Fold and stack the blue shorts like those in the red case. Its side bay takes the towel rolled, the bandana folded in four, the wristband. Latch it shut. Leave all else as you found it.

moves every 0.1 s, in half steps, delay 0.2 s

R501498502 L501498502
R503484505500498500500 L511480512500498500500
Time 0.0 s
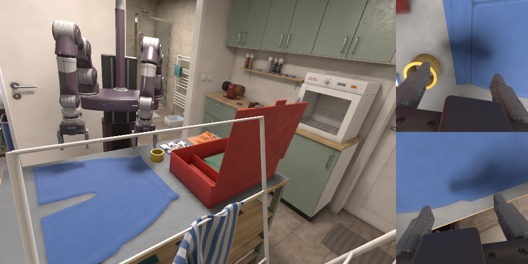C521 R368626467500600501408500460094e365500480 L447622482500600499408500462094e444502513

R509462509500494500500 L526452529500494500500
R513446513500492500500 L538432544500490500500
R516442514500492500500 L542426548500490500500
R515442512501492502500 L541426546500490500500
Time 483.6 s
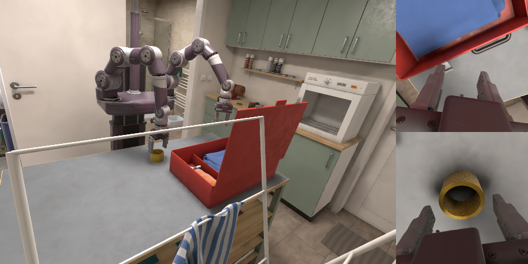C521 R460636506493600506436500423091e444512509 L548597534501600493400500494051e502493563

R495528503
R496526502499500498497
R496524502
R496518502
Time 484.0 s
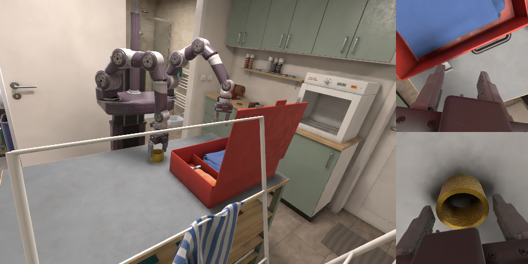C521 R460643506493600506436500423090e446517508 L548597534501600493400500494051e502493563

R496510502
hold
hold
R498498501500500500497
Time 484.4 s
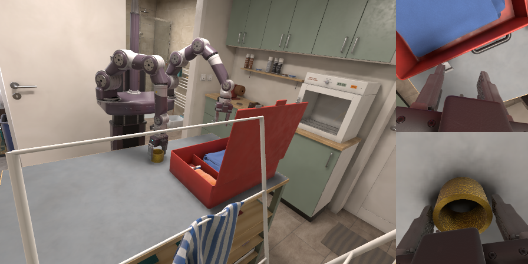C521 R459646507494600506436500423088e448521508 L548597534501600493400500494051e502493563

hold
R498498501500500500497
hold
R497498499500500500497
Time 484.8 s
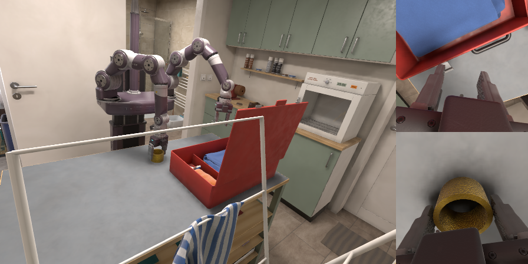C521 R460646507494600506436500423082e448521508 L548597534501600493400500494051e502493563

hold
hold
R498500501500500500497
hold
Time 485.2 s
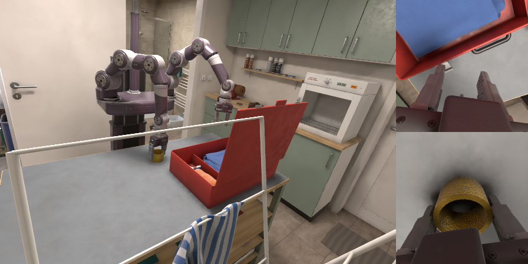C521 R460646507493600506436500423079e448521508 L548597534501600493400500494051e502493563

R498500501500500500497
hold
hold
hold
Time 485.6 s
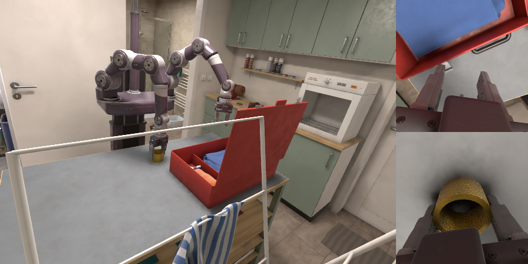C521 R460646507493600506436500423076e448521508 L548597534501600493400500494051e502493563

R497500499499500498497
hold
hold
R496500500500502500497
hold
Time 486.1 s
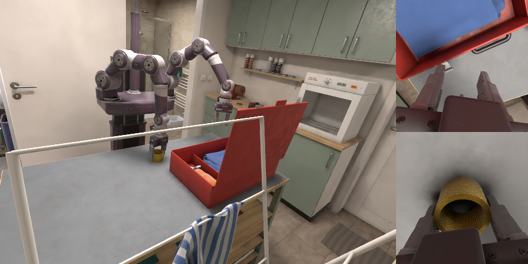C521 R460646507494600505436500423074e448521508 L548597534501600493400500494051e502493563

hold
R498500501500500500497
R498498501
R498488501
R498478501
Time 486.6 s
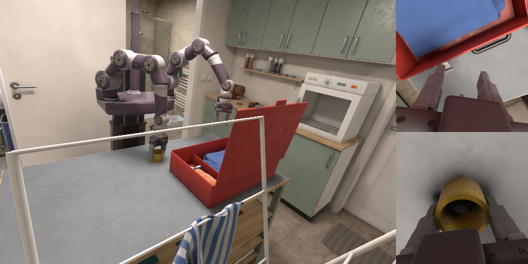C521 R459646507494600505436500424071e448521508 L548597534501600493400500494051e502493563

R500472500500500500497
R497470499
R499468498
R500468500
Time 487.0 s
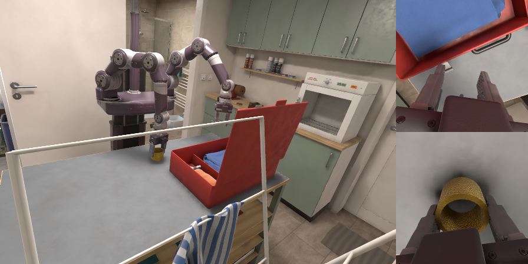C521 R460643507494600505435500424070e447518509 L548597534501600493400500494051e502493563

R504466498500500500497
R504464498
R504464498
R505464497
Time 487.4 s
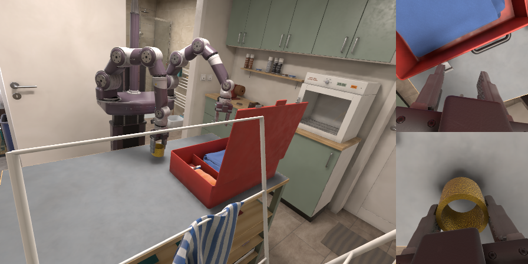C521 R460636506494600505436500424068e444512509 L548597534501600493400500494051e502493563

R504464496500500500497
R508462494
R512460492
R515458490
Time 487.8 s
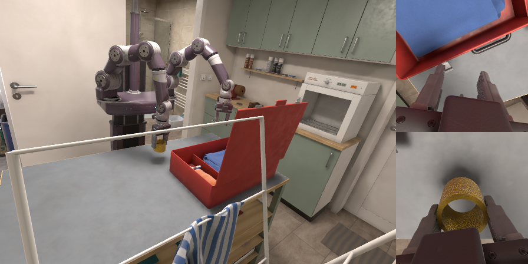C521 R462628506494600505436500424067e441506510 L548597534501600493400500494051e502493563

R519458488499500498497
R522458487498500496500
R526460485496500497500
R528464484496500497500
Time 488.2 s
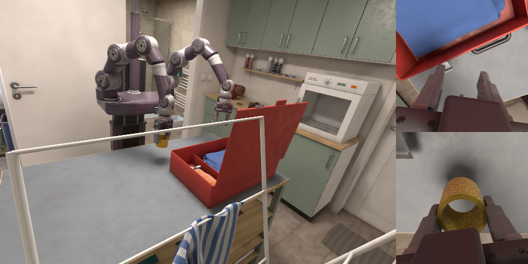C521 R466620503494600505436500424065e438501511 L548597534501600493400500494051e502493563

R531470482498498496497
R530478480498500496500
R533484481496500496500
R535488480496500496500
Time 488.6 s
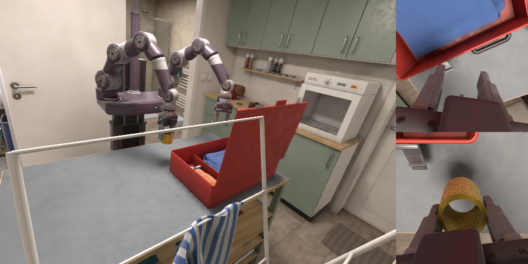C521 R472612500497600503436500423064e436498511 L548597534501600493400500494051e502493563

R539490480496500496500
R543490478496500493500
R545492478496500493500
R544492476495500494500
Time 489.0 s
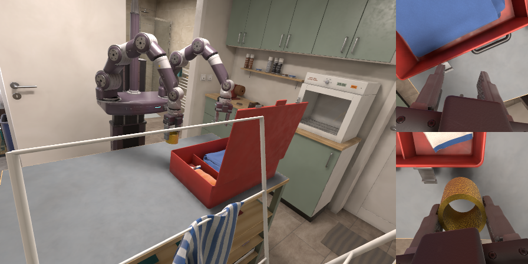C521 R480610495499600500436500423063e438499510 L548597534501600493400500494051e502493563

R542494477496500496500
R540496478
R538500477498500496500
R537506475
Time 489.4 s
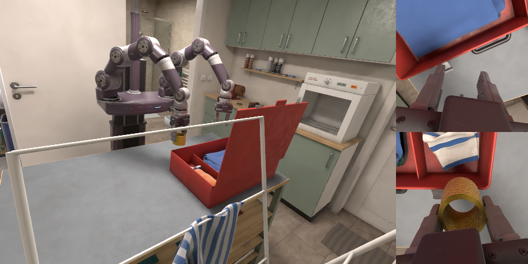C521 R490608490503600497436500423062e441503508 L548597534501600493400500494051e502493563

R535518476
R533530477
R527534482
R519536488
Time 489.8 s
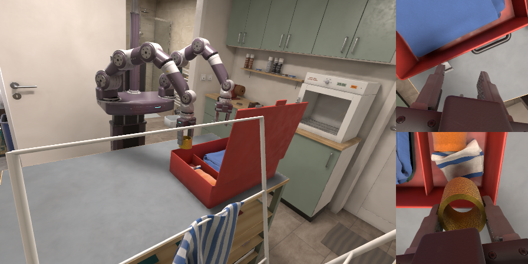C521 R499610485504600497436500423062e446509506 L548597534501600493400500494051e502493563

R508538494500500500500
R501538497
R500536500503500501500
R498538501504500503500
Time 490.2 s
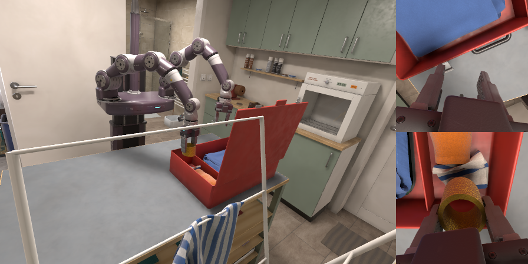C521 R503619482503600497436500423062e450518503 L548597534501600493400500494051e502493563

R498538501502500504500
R498538501502500504500
R498536501504500503500
R496534500
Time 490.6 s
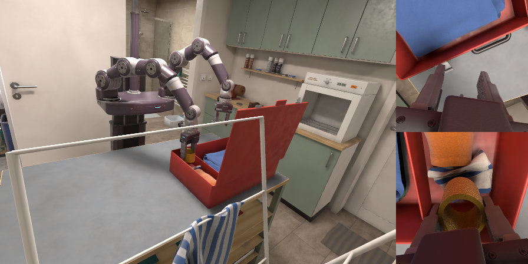C521 R504627482501600499436500423062e453525502 L548597534501600493400500494051e502493563

R496530500503500501500
R496528500
R498526501501500502500
R496526502502500504500
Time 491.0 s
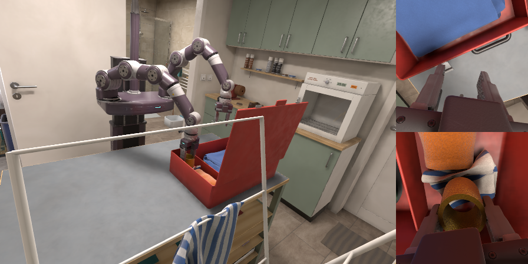C521 R504635482499600501436500423062e455532501 L548597534501600493400500494051e502493563

R498524501
R497520499
R496510500500500500500
R496502502
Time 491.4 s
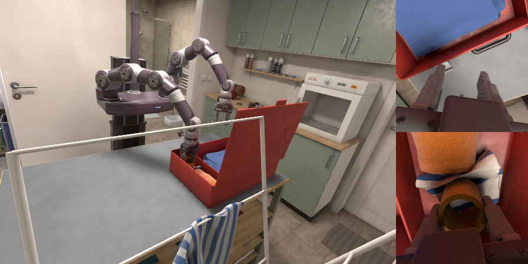C521 R504641482497600502436500423062e456538500 L548597534501600493400500494051e502493564

hold
hold
R497498499502500499508
hold
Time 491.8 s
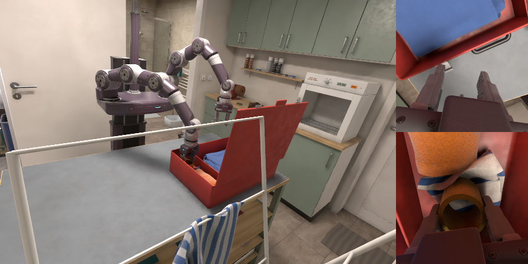C521 R504642482497600502436500423062e456540500 L548597534501600493400500494051e502493564

R497498499500500500500
hold
R496496502500500500508
hold
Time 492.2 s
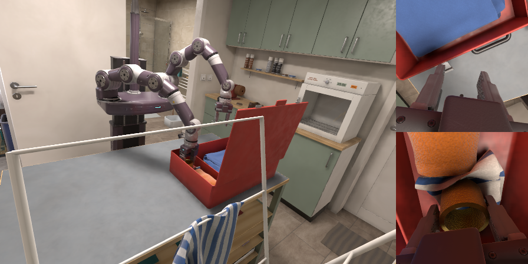C521 R504643482497600503436500423070e456540500 L548597534501600493400500494051e502493563

R498498501500500500508
hold
R497496499
R497486499499500498500
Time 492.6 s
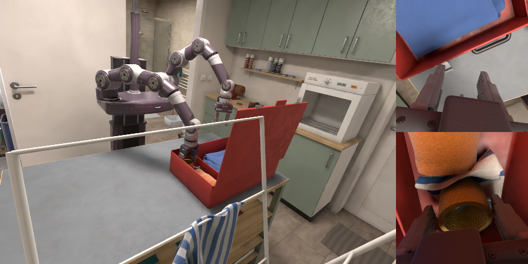C521 R504642482497600503436500423086e456540500 L548597534501600493400500494051e502493564

R496476500498500496500
R496470502
R498466501496500497500
R497466499496500497500
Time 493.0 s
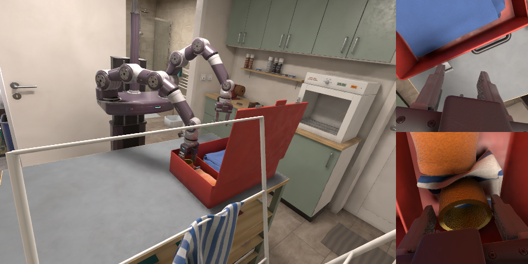C521 R504640482498600502436500423086e456537500 L548597534501600493400500494051e502493563

R497464499498500496500
R499462498498500496500
R499460498496502497500
R502458495496502496500
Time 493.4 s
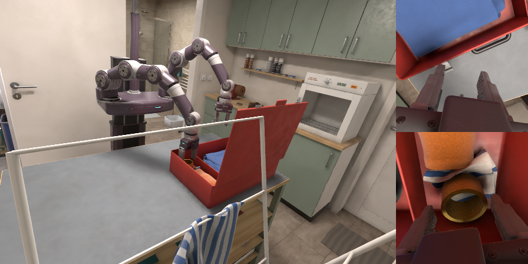C521 R504633482500600500436500423086e454530501 L548597534501600493400500494051e502493563

R504458494496502496500
R504458491496502496500
R504460489497502495500
R504460487497504495500
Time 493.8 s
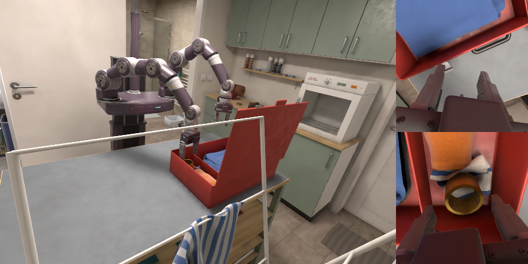C521 R505625480503600497435500424086e452523502 L548597534501600493400500494051e502493563

R504460487496504496500
R504462487496504496500
R503464487496504497500
R502466486496506497500
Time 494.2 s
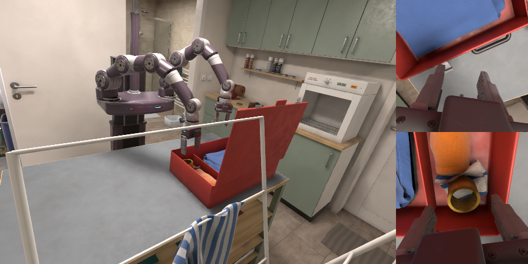C521 R506616478506600494433500426086e450518502 L548597534501600493400500494051e502493563

R504466485
R502470486499504498500
R502472486498504496500
R503474487498504496500
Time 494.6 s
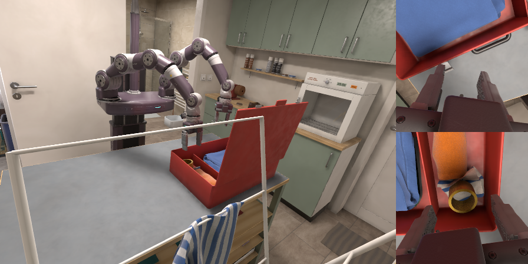C521 R507609475508599492430500428086e448514502 L548597534501600493400500494051e502493563

R502478490499504498500
R499486494
hold
hold
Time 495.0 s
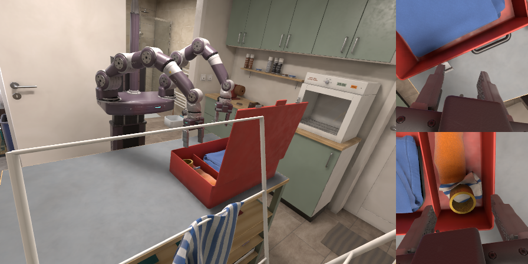C521 R508604472510599491428500430086e447513501 L548597534501600493400500494051e502493564

hold
R498502501498492501497
R498504501496484502491
R498504501497482504500
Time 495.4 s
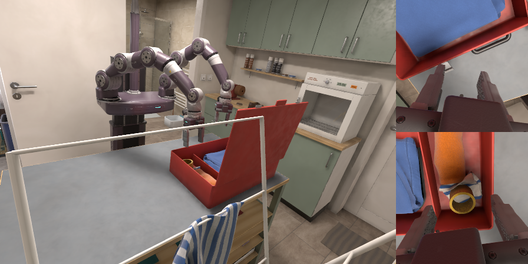C521 R508604472510599490429500430086e447512501 L548597534501600493400500494051e502493564

R498504501499480503493
R500504500499478503500
R499504498497476504492
R500506500497474504500
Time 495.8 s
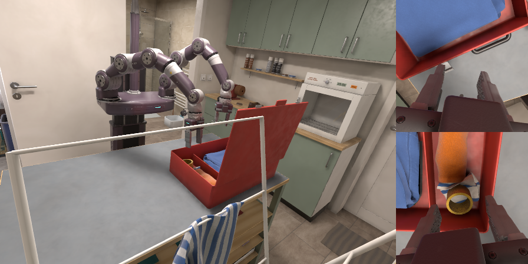C521 R509605472509599490439498421070e448514501 L548597534501600493400500494051e502493563

R500508500497472504491
R498508501497472504500
R498508501496470504491
R500508500496470506500
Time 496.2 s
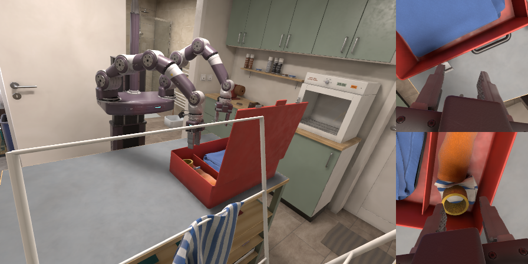C521 R509607471508599490456495410053e449516501 L548597534501600493400500494051e502493563

R500508500498470505491
R500510500497468504500
R500512500497468504493
R498512501497468504500
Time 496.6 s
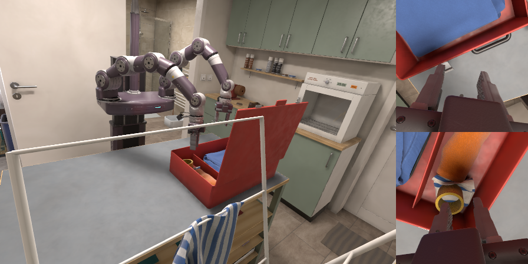C521 R510609471506599490478492403035e450518501 L548597534501600493400500494051e502493563

R498512501497470504496
R500512500497470504500
R500512500497470504495
R500512500498472501500
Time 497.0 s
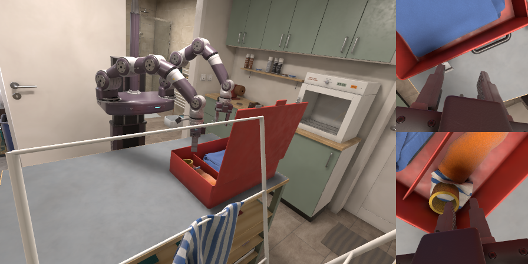C521 R510612471505599490502489401024e451520501 L548597534501600493400500494051e502493564

R500514500498474501497
R500514500498474501500
R500512500498474501496
R498512501498474501500
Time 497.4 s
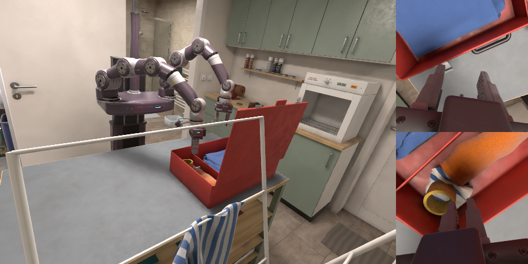C521 R511615471506599489523488403016e452523501 L548597534501600493400500494051e502493563

R498514501498476501497
R498514501498478501500
R500512500498478501500
R499510498500480500500
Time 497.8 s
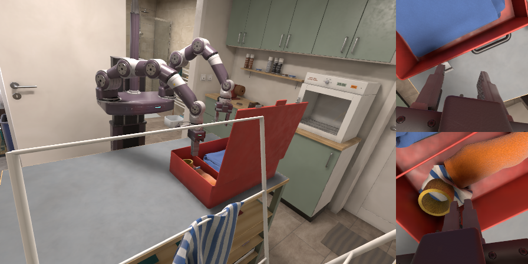C521 R511619471506599489540488409008e453525500 L548597534501600493400500494051e502493564

R499510498500480500500
R498510501498482501500
R498508501498486501503
R498502501500492500503
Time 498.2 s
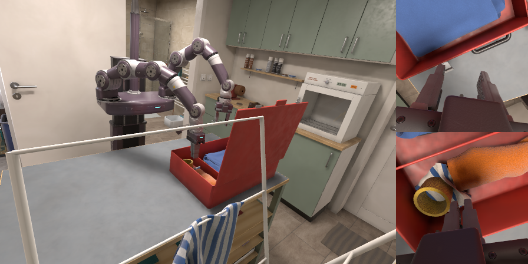C521 R512622471507599490554488417008e453527500 L548597534501600493400500494051e502493564

R498498501500496500496
hold
R496498500
hold
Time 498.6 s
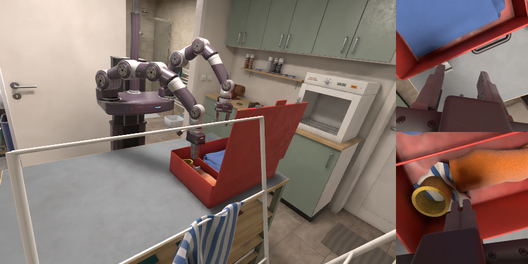C521 R512622471507599490559488420005e454528500 L548597534501600493400500494051e502493564

hold
hold
R492486502 L497498490500498500500
R487472502 L496498479497496499505
R483462502 L498498474497494499500
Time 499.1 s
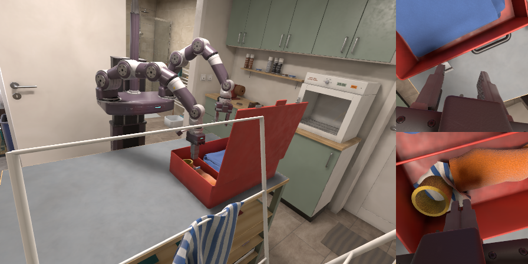C521 R512622471507599490559488420005e453528500 L548597534501600493400500494051e502493564

R481460503 L497500472497492499503
R479462502 L497500472496492500500
R476464501 L496500470495492498505
R473468500 L497500468495492498500
